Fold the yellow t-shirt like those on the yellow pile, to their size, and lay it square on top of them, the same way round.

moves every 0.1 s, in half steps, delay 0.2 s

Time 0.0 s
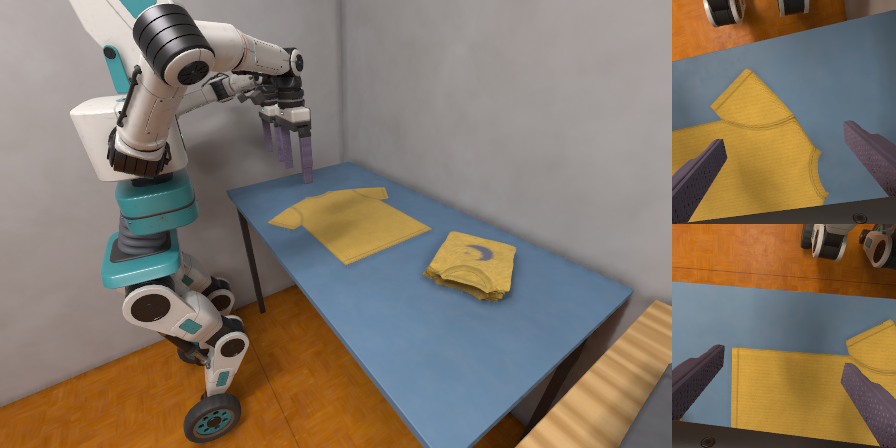C530 R468574444500600500453500588128e439498375 L439583519500600500453500588128e385530569

hold
B500500498
B500500492
B500500483
B500500474
R500500498 B500500466
L500500498 B500500459
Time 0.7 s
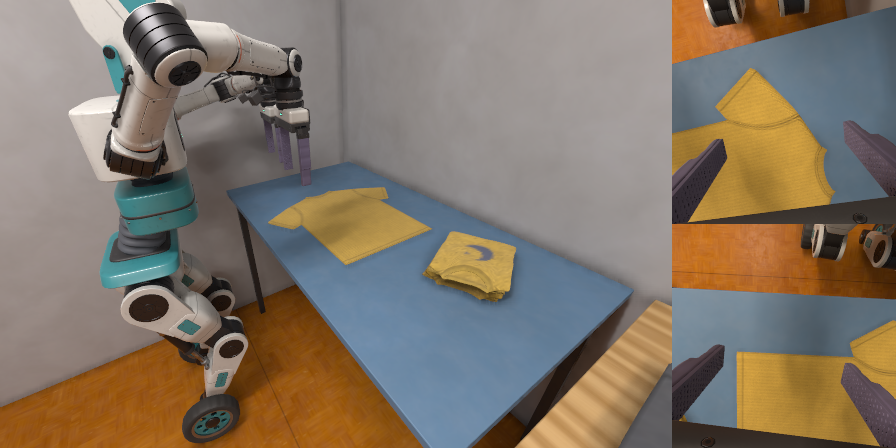C530 R468574438500600500458500591128e435498371 L442583514500600500457500590128e391530567

R500500498 B500500452
L502500498 B500500445
B500500439
B500500433
B500500429
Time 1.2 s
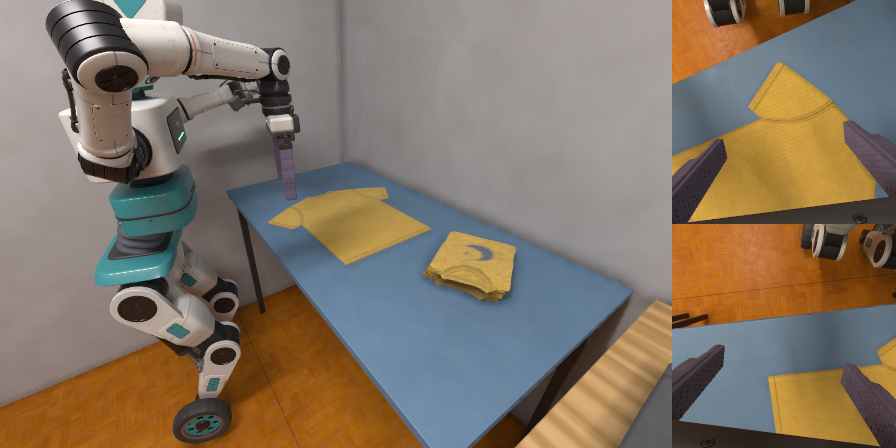C530 R462574415500600500476500597128e417498356 L452583495500600500475500597128e411530557

R499500498 B500500425
B500500422
B500500420
B500500418
B500500418
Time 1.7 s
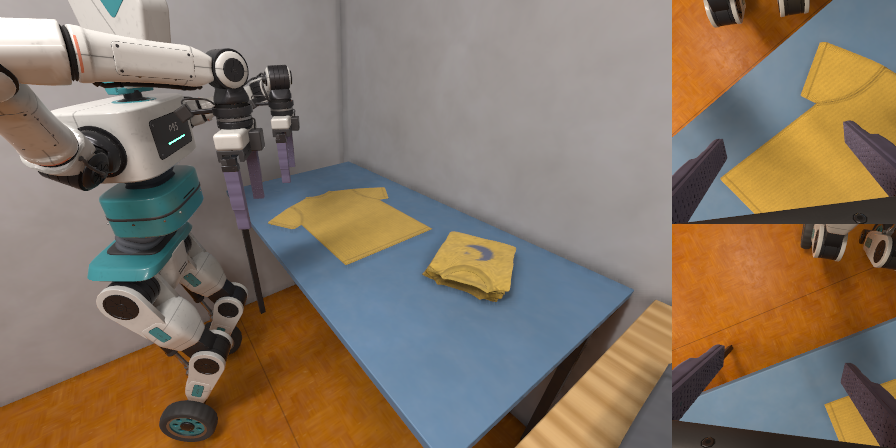C530 R446574385500600500504500600128e385498340 L459583464500600500504500600128e437530535

B500500418
B500500420
B500500422
B500500425
B500500429
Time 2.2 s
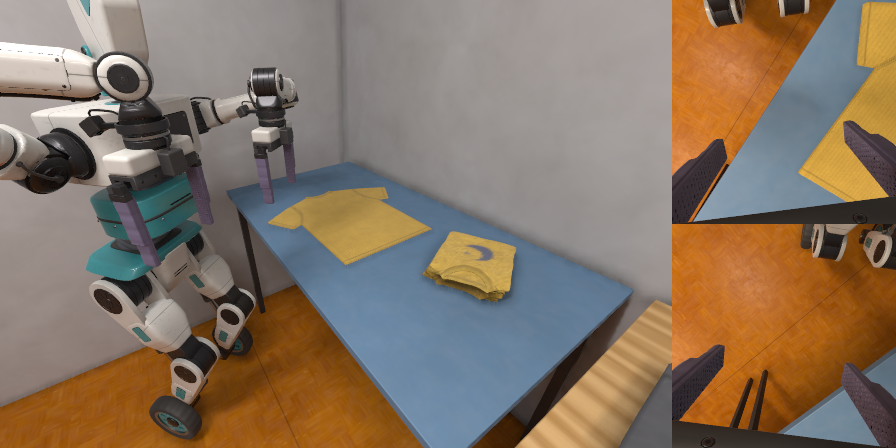C530 R419574358500600500534500594128e348498335 L456583430500600500534500594128e457530504

B500500433
B500500439
B500500445
B500500452
R502500501 B500500459
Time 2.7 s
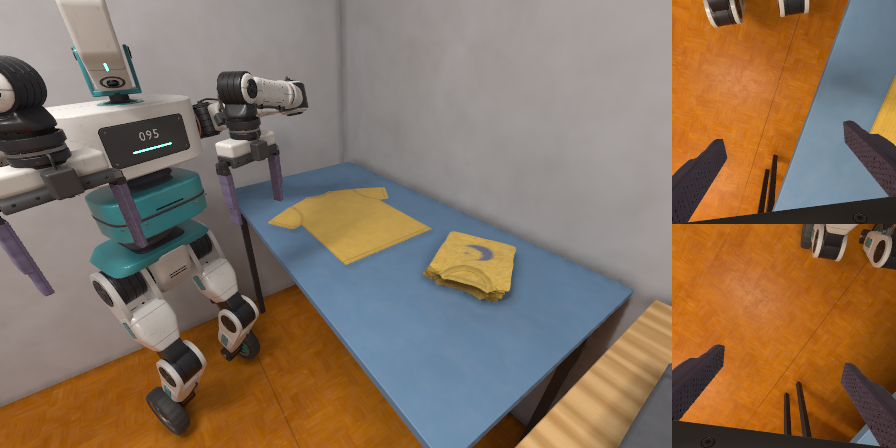C530 R393574344500600500556500583128e318498339 L446583405500600500556500583128e465530476

B500500467
B500500474
L501500503 B500500483
R502500501 B500500491
B505500498
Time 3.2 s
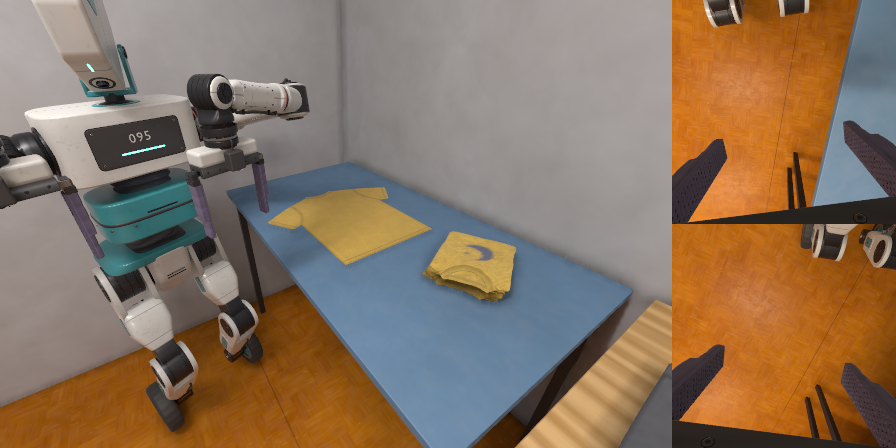C530 R380574340500600500566500576128e305498343 L439583394500600500565500576128e467530463

B517500500
B533500501
B545500500
B552500500
B553500500
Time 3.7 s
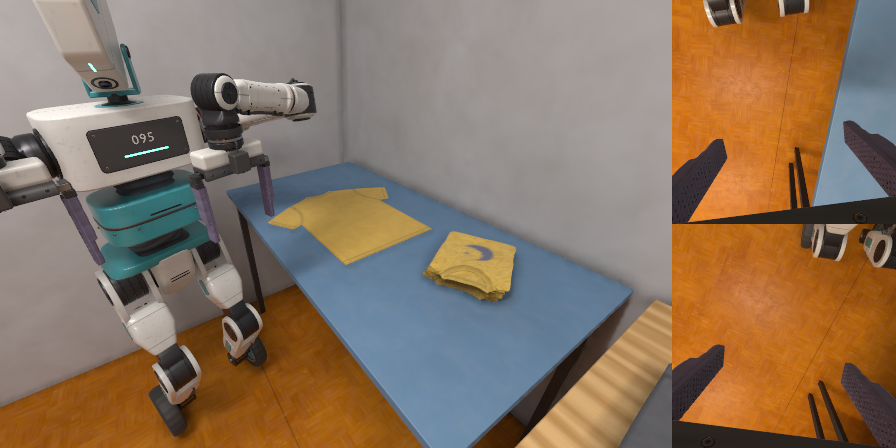C530 R389574332500600500566500575128e314498335 L448583386500600500566500576128e476530454

B547500500
B534500500
B518500500
B505500501
B500500507
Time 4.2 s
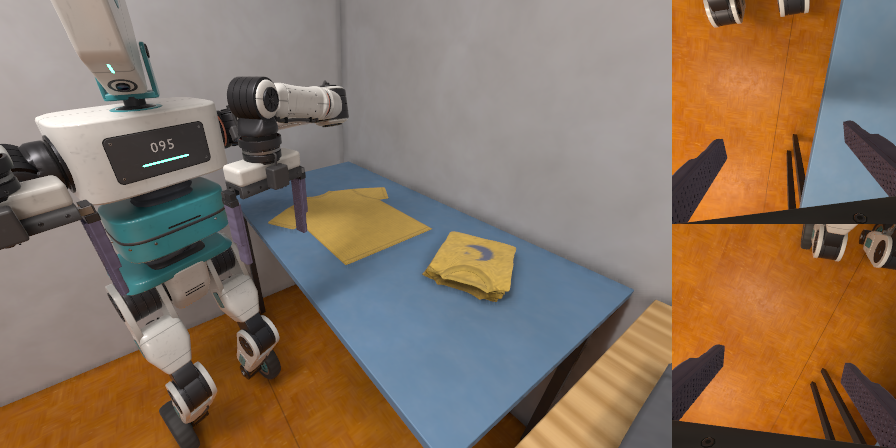C530 R406574317500600500566500575128e331498321 L465583371500600500565500576128e492530440

B501500516
B504500525
R504500500 B506500532
L502500501 B508500540
B509500547
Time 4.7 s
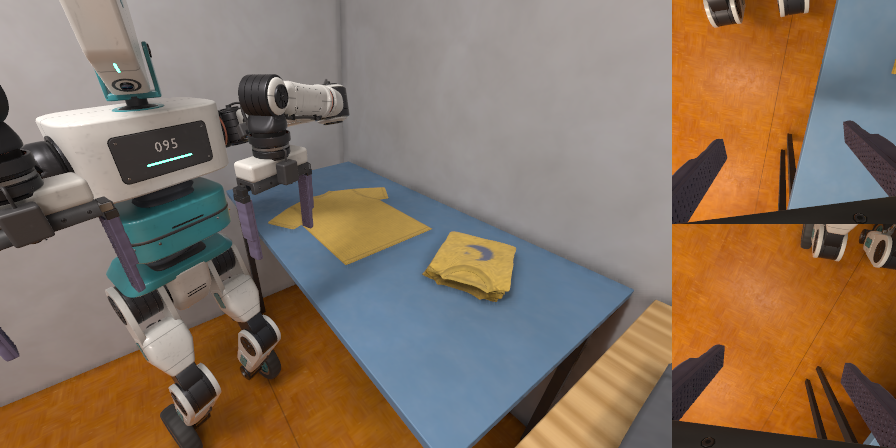C530 R415574319500600500560500580128e340498317 L470583377500600500560500580128e493530448

L502500501 B510501554
L502500501 B511501560
L501500503 B512501566
R502500501 B513500570
B513501574
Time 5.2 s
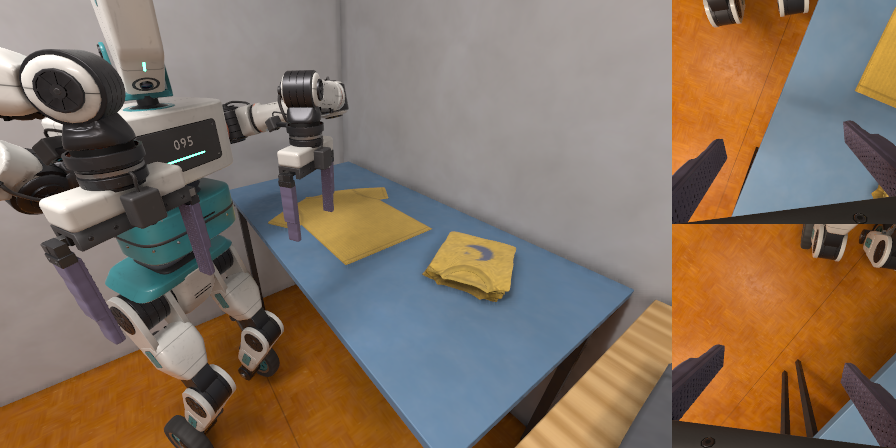C530 R443574327500600500542500591128e370498310 L485583396500600500542500591128e492530470

B514501577
B514501580
L501500502 B514501582
B515501582
B515501582
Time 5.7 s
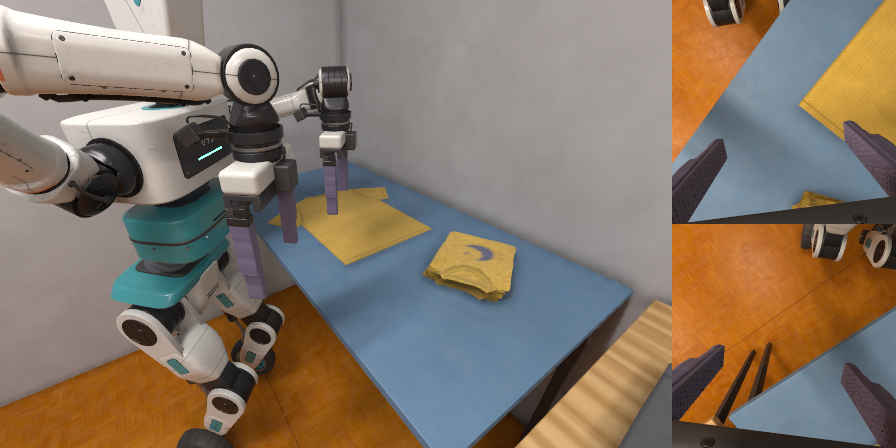C530 R477574348500600500514500599128e413498310 L497583426500600500513500599128e483530499

B514501581
B514501579
B514501576
B513501573
B512501569
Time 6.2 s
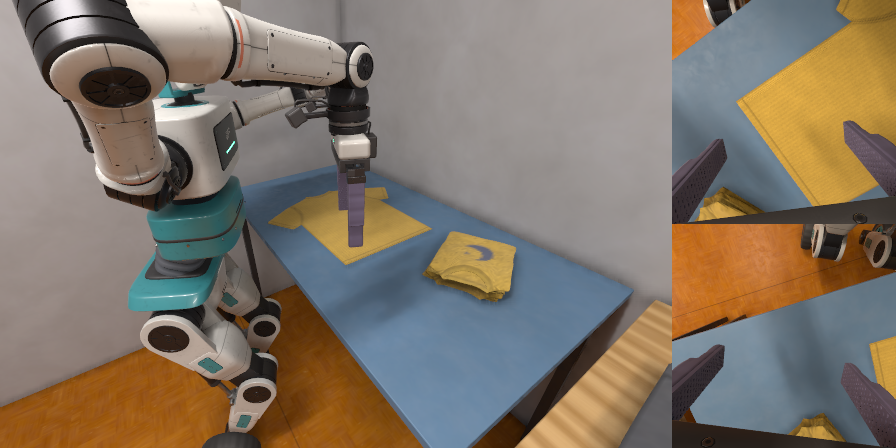C530 R505574379500600500483500599128e456498323 L501583459500600500483500599128e465530524

B511501563
B510501557
L500500498 B509500551
B508500545
R500500498 B507500537
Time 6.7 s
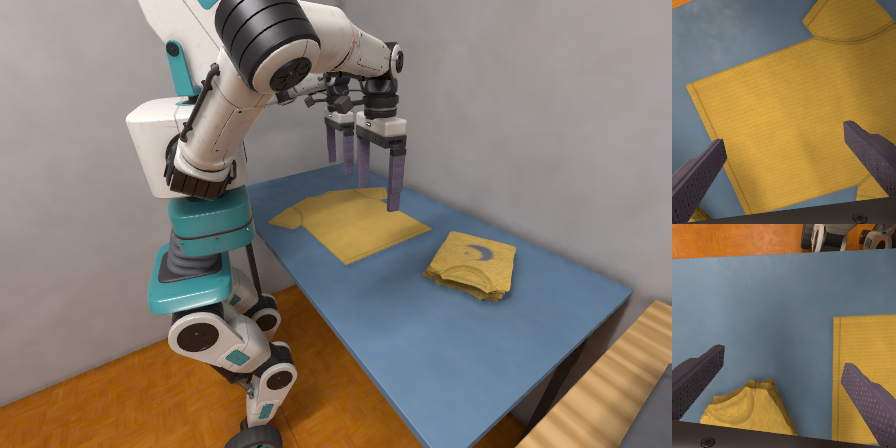C530 R520574410500600500459500591128e484498342 L496583486500600500459500591128e447530539

B505500529
B504500521
R498500498 L500500498 B502500513
R500500498 L502500498
R500500498
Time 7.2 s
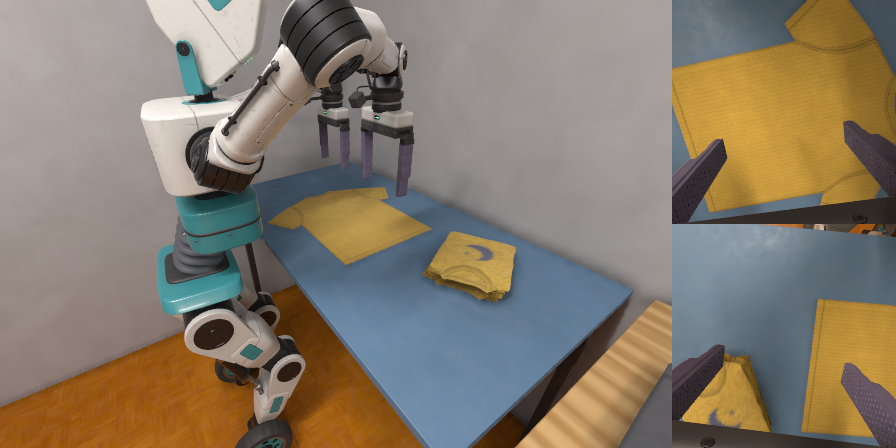C530 R523574421500600500452500588128e495498352 L493583495500600500452500588128e438530545

hold
hold
hold
hold
R502498494500502500500
R505496488500506498500
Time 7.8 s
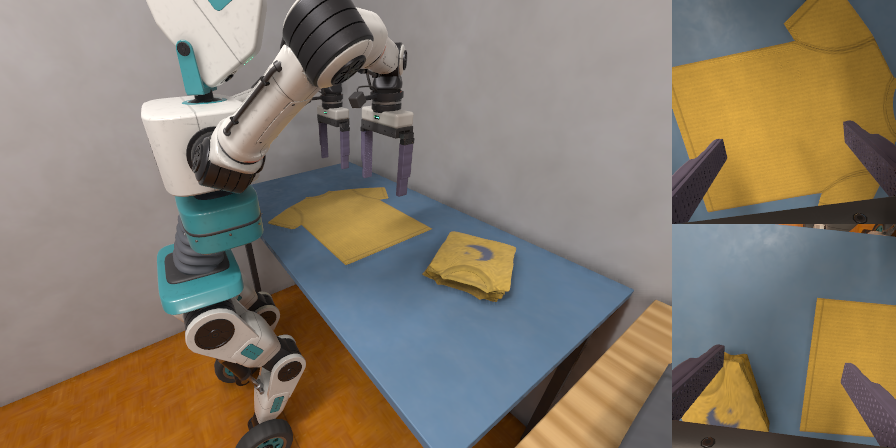C530 R523574420500600500452500588128e495498351 L493583495500600500452500588128e438530544

R509496480500508498500
R512496471500512498500
R514494463500516496500e481500473
R512492457500518496500e477500471
R512492453500520496500e476506465
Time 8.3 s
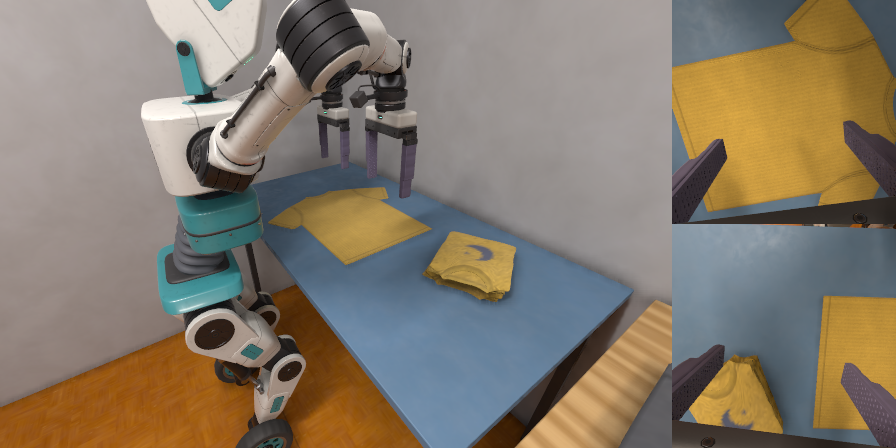C530 R526572414502600500460501592128e492499346 L493583495500600500452500588128e438530544

R515494447500522496500e476512461
R513496443502524496500e474516457
R509498442502526496500e472520455
R505502440504528498500e472528455
R501508442504528500500e472534455
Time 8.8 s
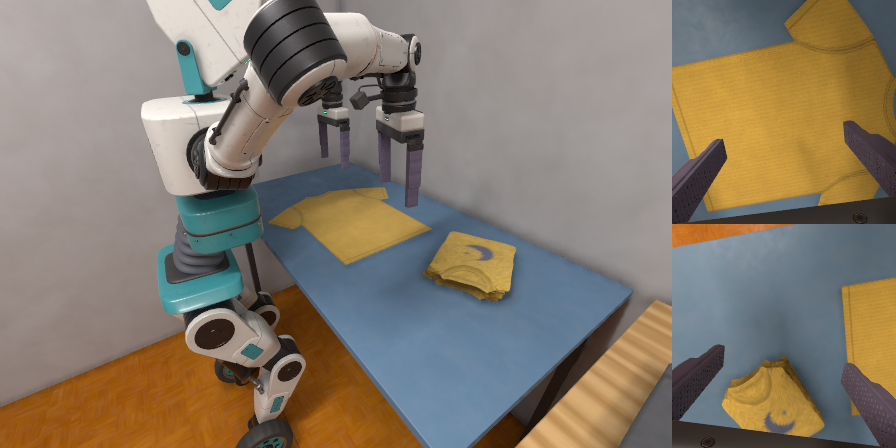C530 R529571399506600502481500598128e485503335 L493583495500600500452500588128e438530544

R499512446506528500500e474538455
R495518452506526502500e476544457
R492524462508524504500e482550461
R490530469508524504500
R487532481508522506500
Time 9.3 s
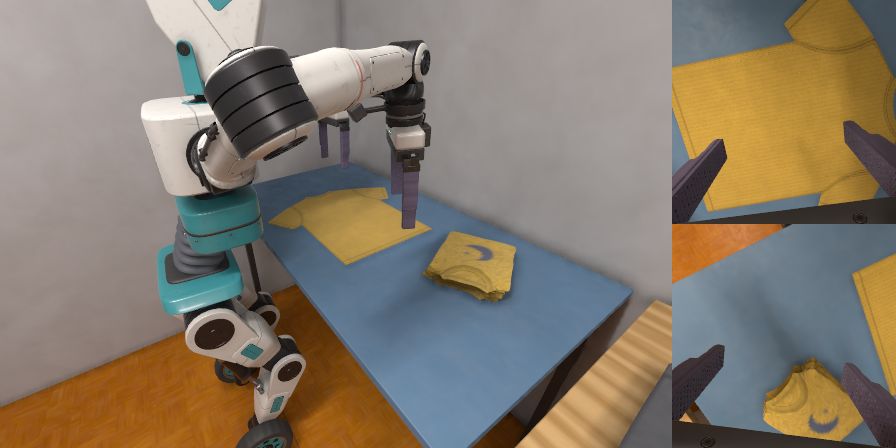C530 R528576385505600508509491599128e478515322 L493583495500600500452500588128e438530544

R484534491508518506500e499562478
R484536503508514506500e507570482
R483536517508512506500e514568491
R483534525506508506500e522566499
R486530535506504504500e532564508
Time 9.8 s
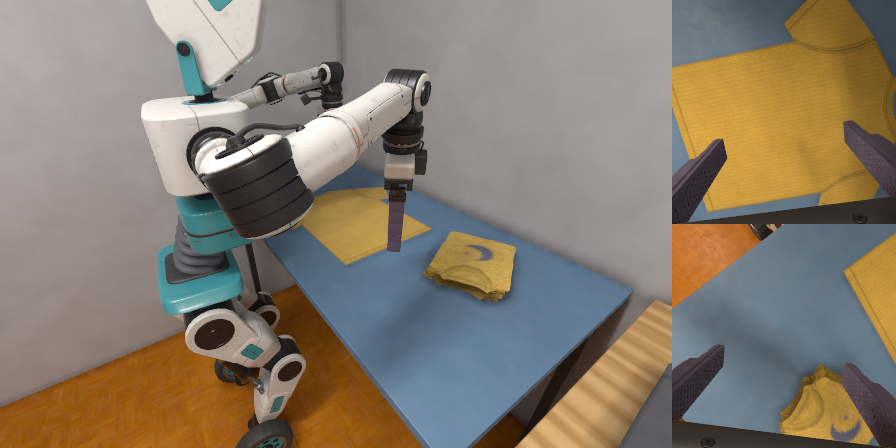C530 R524584385502599515523485596128e478532316 L493583495500600500452500588128e438530544

R486526543504502504500
R485522549502498502500e543554522
R487518551500496500500e544544530 Le498498500
R489510554498494496500e546530532
R491504556496494494500e552520543
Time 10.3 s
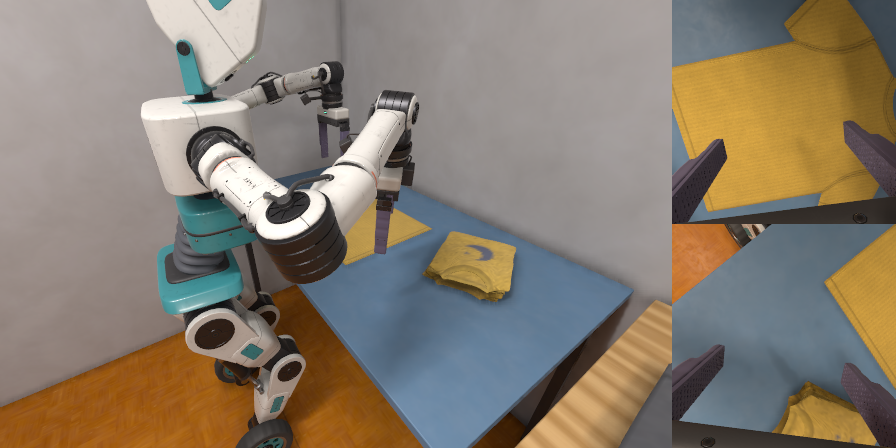C530 R520591397499598518525483595128e488547321 L493583495500600500452500588128e438529544

R491500554494494492500e548512541
R492496548495492490500e544504542
R494492544493492488500e544494546
R498490540491492486500e542486546
R498488536491492486500e536482540
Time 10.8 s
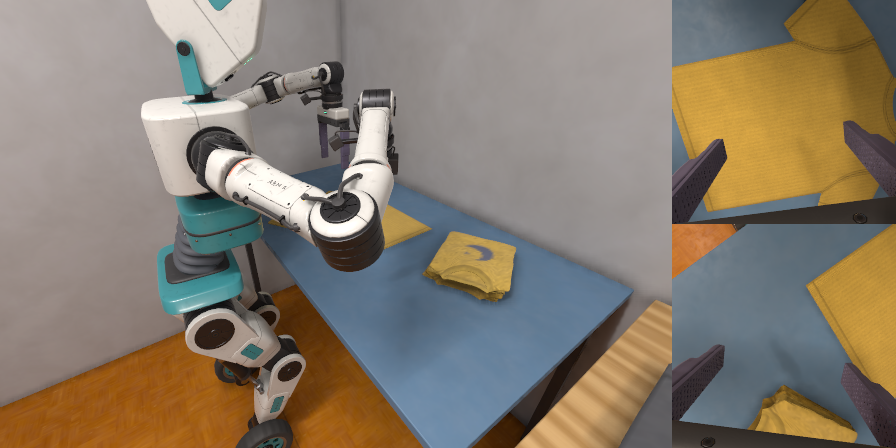C530 R518591412508599511516487598128e501550333 L493583495500600500452500588128e438529544

R498486530491494484500e530476540 Le500500500
R501484524491496484500e526472537 Le500500500
R503484520491496484500e522472535
R505484518493496484500e517470529
R505484514493496484500e515474527
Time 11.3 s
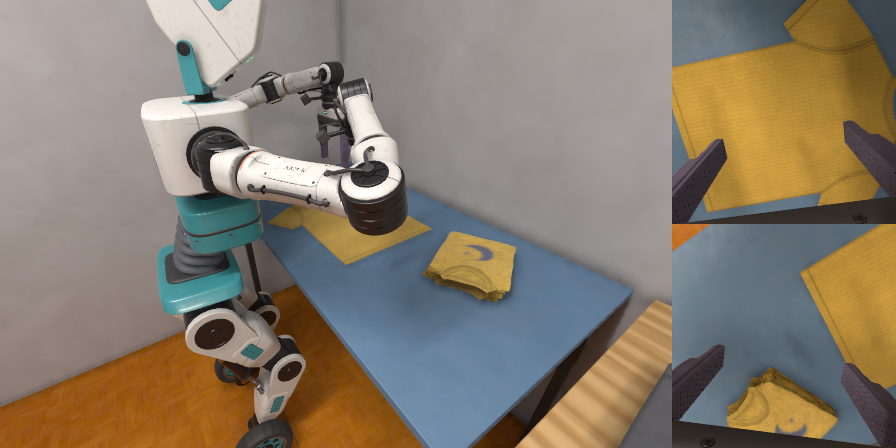C530 R519587419523597503510495599128e510543344 L493583495500600500452500588128e438529544

R503486510493498486500e511472523
R504488508495498488500e507474518
R504488506497498490500e505482518
R504490504496500492500e505486514
R504494504498500494500e501486510
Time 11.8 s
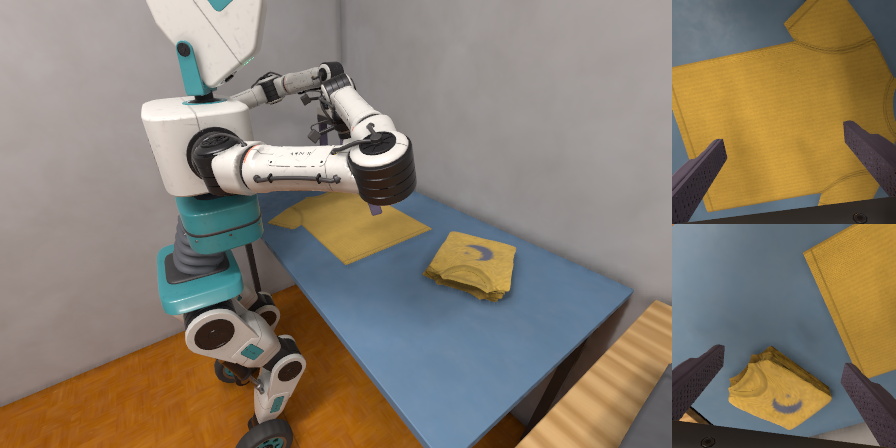C530 R520583421534594499507499600128e512537350 L493583495500600500452500588128e438529544

R502496502498500496500
hold
hold
R498502500500502500460 L498500500500496500460
R496504502500506502460e502494504 L494502500500492500460
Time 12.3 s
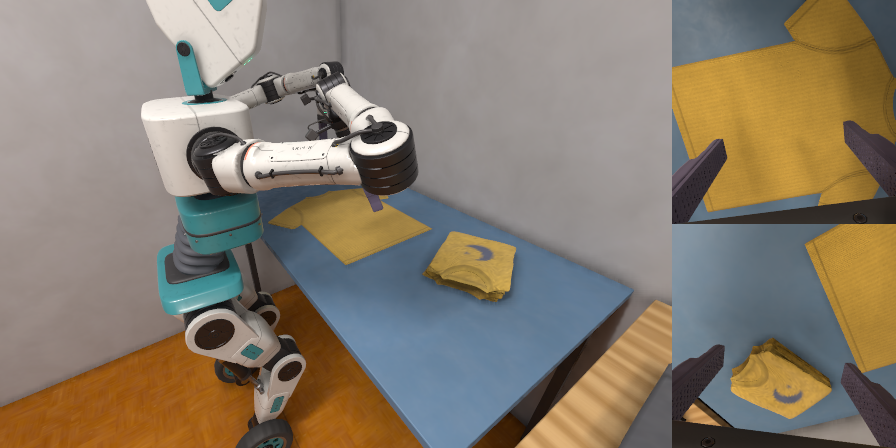C530 R520582421537593497508500600128e513535352 L493583495500600500452500588128e438529544

R494506502500510502460e502488506 L488504499500486500460
R494506504500512502500e502482508 L484504499500482500500
R492508504502514504460e499482510 L480504499500476500460
R490510503502518504460e499480510 L478506499500472500460
R488512503502520504465e499476514 L476508499500470500460
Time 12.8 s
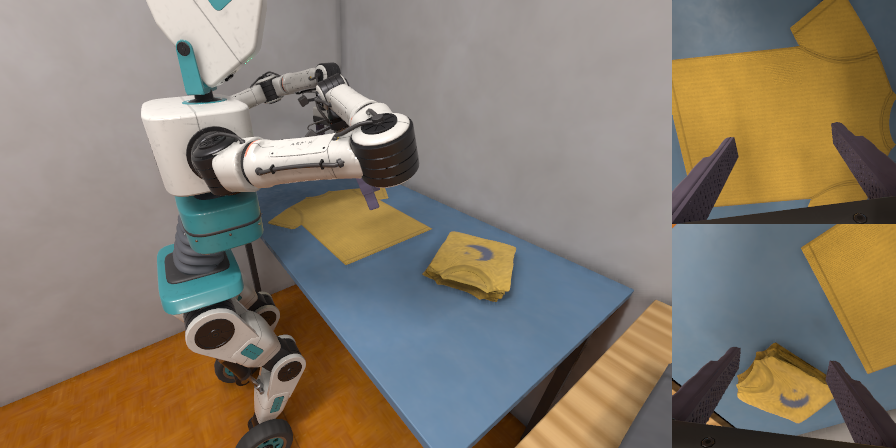C530 R519584422535593494517500599076e513531354 L490583495500600500439500579088e436529546

R488512505502522504500e501478516 L474508501500468500460
R488514503502524506500e503488518 L474508501500464502474
R488516503502524506500e505498518 L474508499498464502500
R486516505502524504500e505496518 L474508499498464500500
R486514505502524504500e505500516 L472510499500464500500
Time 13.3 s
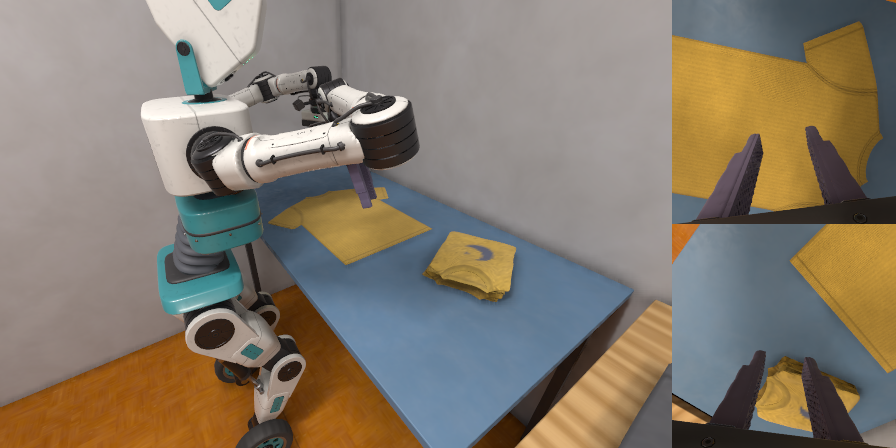C530 R515588423529595488538500593041e514527358 L483586494500600500417500556048e432529549

R488514505502524504500 L474510499500464500500
R488516505504524504500 L476510497500464500500
R488516505504524504500 L476510499500464502500
R488514505504524504500 L474512499500464502500
R488514505504524504500 L476512499500464500500
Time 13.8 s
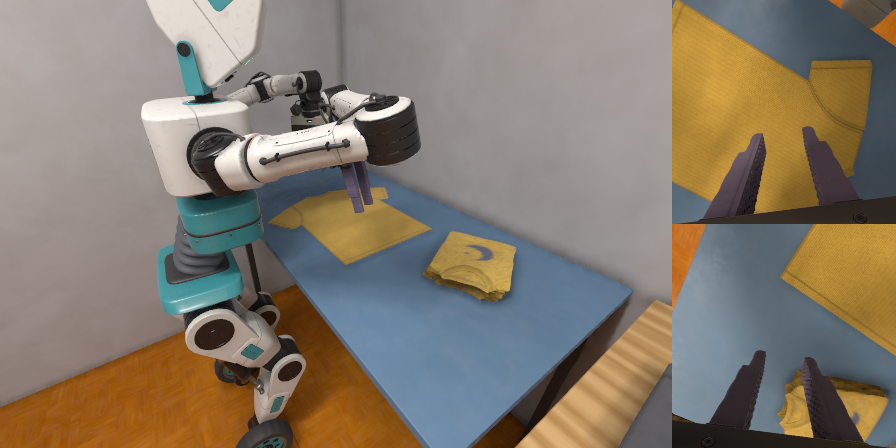C530 R512592424522596485558500581041e515528362 L476588494500600500403500525041e428529552

R488516505504524504500 L478512499500464500500
R488516505504524504500 L478512499500464500500
R488516505504524504500 L476512499500464500500
R490516505504524504500 L478512499500464500500
R490516505504524504500 L478512499498464500500
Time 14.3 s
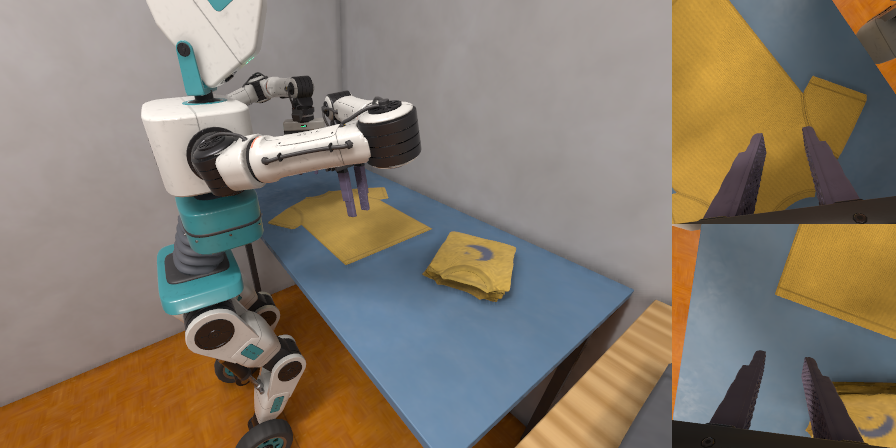C530 R508596426514598484577500564041e516530364 L469592494500600500401500487041e425529554

R490516505504524502500 L478514499498464502500
R490516505504524502500 L478514499500464502500
R490516505506524502500 L480514499500464500500
R490516505506524502500 L480514499500464500500
R490516505504524502500e500500498 L480516499500464500500
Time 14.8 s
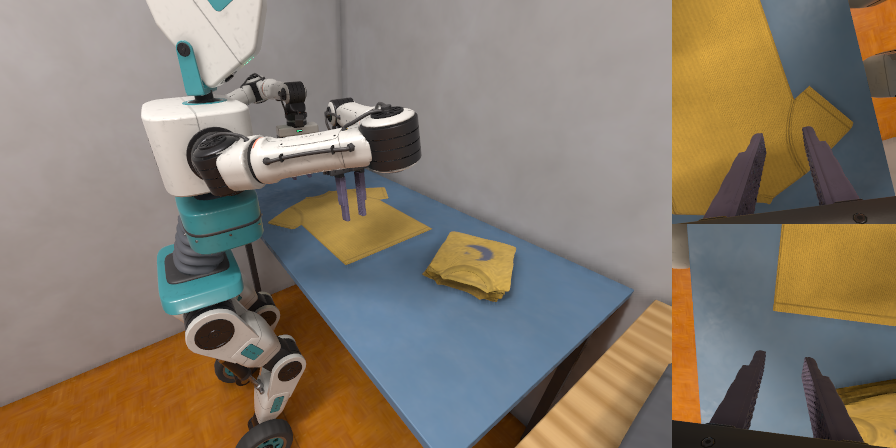C530 R506600427508598485588500547041e517532365 L464595494500600500409500458041e422530556

R490516505504524502500 L482516499500464500500
R492514508506524502500 L482514499500464500500e492496504
R492516506506524502500 L482516497500464500500e492494504
R492518506506524502500 L482516499500464500500
R492518506506524500500 L482516499500464500500
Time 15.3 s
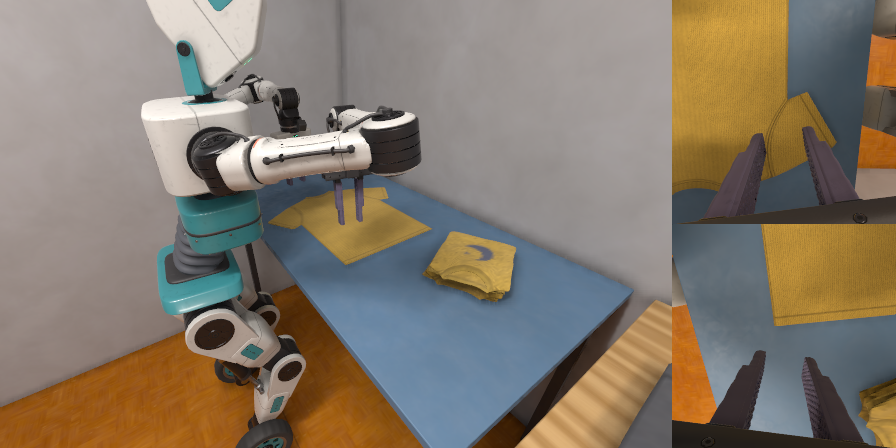C530 R503605429503599488597500523041e517533364 L458600493500600500432500427041e419530558

R492516506506524500500 L482516499500464502500
R492516506504524500500 L484518497500464502500
R494516506504524500500e502520494 L484518497500464500500
R494516506506524500500 L484518499500464500500
R494518506506524500500 L484518499500464500500
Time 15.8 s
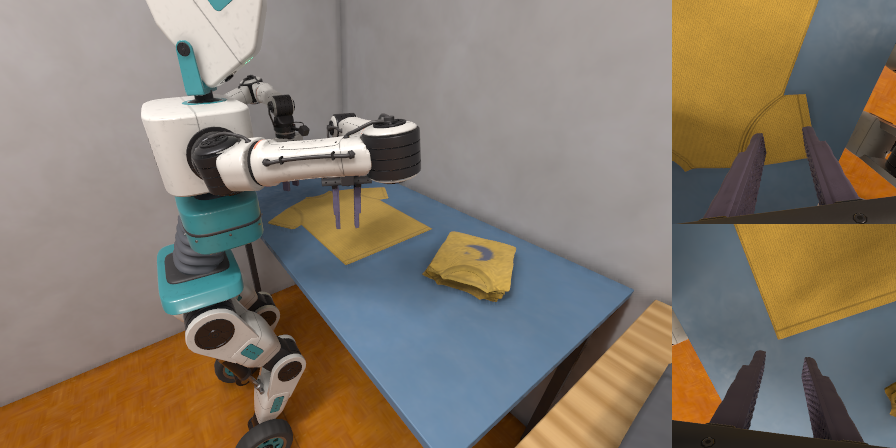C530 R501610431500600493600500500041e517537363 L453605493500600500461500408041e418531559

R494518506506524500500 L484520497500464500500
R494518506506524500500 L486520499500464500500
R494518506504526498500 L486520499500464500500
R496518506504524498500 L486520499500464500500
R496516506506524498500 L486520497500464500500
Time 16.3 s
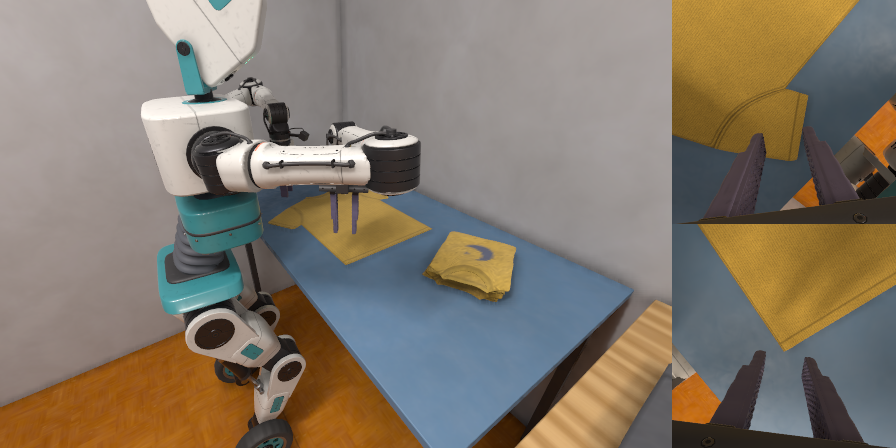C530 R499614432499600497598500479041e517540361 L450610492500600500491500400041e417533559

R496518504506524498500 L488520497500464500500e500504500
R496518506504524498500 L488520497500464500500e500504500
R496518506504524498500 L488520499500464500500e500508500
R496518506506524498500 L488522499500464500500e500512502
R498518504506524498500 L488522497500464500500e500510502
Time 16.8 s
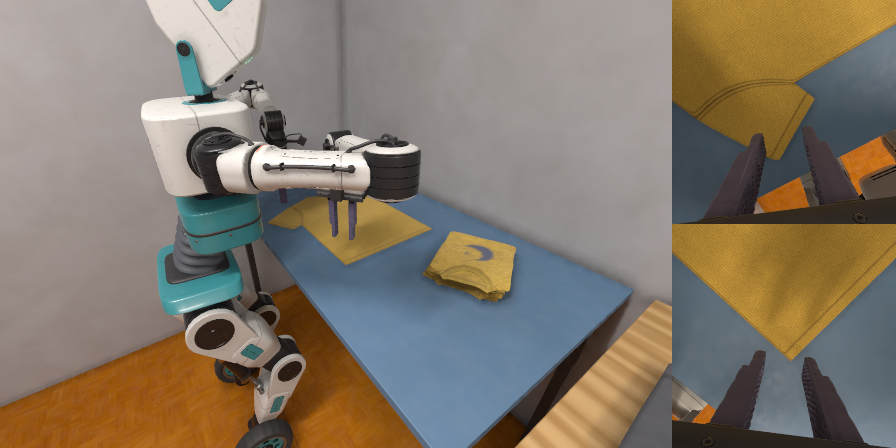C530 R498619434501600502590500457041e517543361 L446615492500600500525500403041e417535560

R498518504504524498500 L488522497500464500500
R496518504504524496500 L490522499500464500500
R498518504504524496500e502504504 L490524499500464500500
R498518504504524496500 L490524497500464500500
R500518504504524496500 L492524498500464500500
